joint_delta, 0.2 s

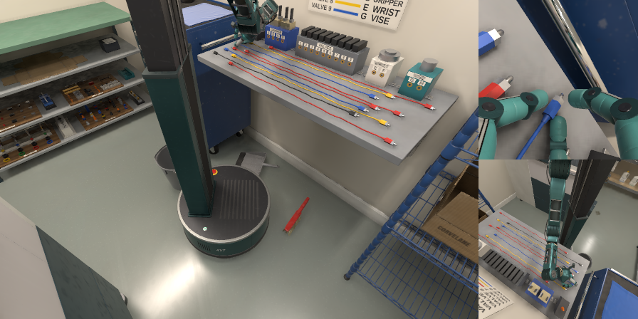R joints -72 35 57 42 -107 -8, 82 548 904, -52 60 -60, 46 79 40, 25, tips 0 -21 152, 18 10 152, -18 10 153. Torso joints 720. Base. Camera 162 -794 1391, -5 69 -72, 100 4 -3

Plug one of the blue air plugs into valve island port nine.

R499514474491490469501t500500500i500500500m500500500 B500500500
